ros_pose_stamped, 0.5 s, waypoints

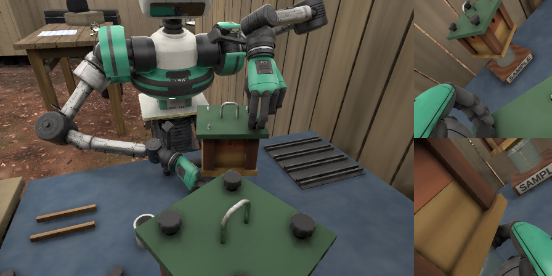R 475 45 58, 17 96 -21, 99 -17 0, 79, tips 15 -3 124, 24 91 126, 6 91 125, -10 43 56, -22 42 51. L 538 88 253, 0 0 -100, -97 24 0, 19, tips 16 -28 124, 24 -60 125, 6 -63 125, -10 -40 60, -21 -40 55. Base. Camera 994 -168 513, -82 26 -51, 30 95 0
right_pose: {position: {x: 0.4752, y: 0.0454, z: 0.0581}, orientation: {x: -0.594, y: -0.502, z: -0.482, w: 0.403}}
right_gripper: {position: 0.0788}
right_thumb: {thumb_x: 0.0148, thumb_y: -0.0030, thumb_z: 0.1244}
right_index: {index_x: 0.0239, index_y: 0.0911, index_z: 0.1257}
right_middle: {middle_x: 0.0063, middle_y: 0.0905, middle_z: 0.1253}
right_ring: {ring_x: -0.0102, ring_y: 0.0427, ring_z: 0.0557}
right_little: {little_x: -0.0218, little_y: 0.0415, little_z: 0.0511}
left_pose: {position: {x: 0.5383, y: 0.0880, z: 0.2528}, orientation: {x: 0.617, y: -0.787, z: -0.003, w: 0.000}}
left_gripper: {position: 0.0187}
left_thumb: {thumb_x: 0.0164, thumb_y: -0.0277, thumb_z: 0.1240}
left_index: {index_x: 0.0245, index_y: -0.0602, index_z: 0.1250}
left_middle: {middle_x: 0.0065, middle_y: -0.0626, middle_z: 0.1249}
left_ring: {ring_x: -0.0096, ring_y: -0.0400, ring_z: 0.0603}
left_little: {little_x: -0.0207, little_y: -0.0399, little_z: 0.0547}
base: {forward: 0.0000, left: 0.0000, turn_left: 0.000}

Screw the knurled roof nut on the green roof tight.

right_pose: {position: {x: 0.4755, y: 0.0451, z: 0.0580}, orientation: {x: -0.594, y: -0.501, z: -0.483, w: 0.403}}
right_gripper: {position: 0.0639}
right_thumb: {thumb_x: 0.0153, thumb_y: 0.0321, thumb_z: 0.1235}
right_index: {index_x: 0.0227, index_y: 0.0741, index_z: 0.1255}
right_middle: {middle_x: 0.0059, middle_y: 0.0734, middle_z: 0.1231}
right_ring: {ring_x: -0.0105, ring_y: 0.0421, ring_z: 0.0561}
right_little: {little_x: -0.0211, little_y: 0.0407, little_z: 0.0520}
left_pose: {position: {x: 0.5373, y: 0.0888, z: 0.2535}, orientation: {x: 0.133, y: -0.991, z: -0.001, w: -0.004}}
left_gripper: {position: 0.0037}
left_thumb: {thumb_x: 0.0162, thumb_y: -0.0432, thumb_z: 0.1194}
left_index: {index_x: 0.0227, index_y: -0.0520, index_z: 0.1223}
left_middle: {middle_x: 0.0058, middle_y: -0.0540, middle_z: 0.1219}
left_ring: {ring_x: -0.0101, ring_y: -0.0413, ring_z: 0.0569}
left_little: {little_x: -0.0209, little_y: -0.0403, little_z: 0.0520}
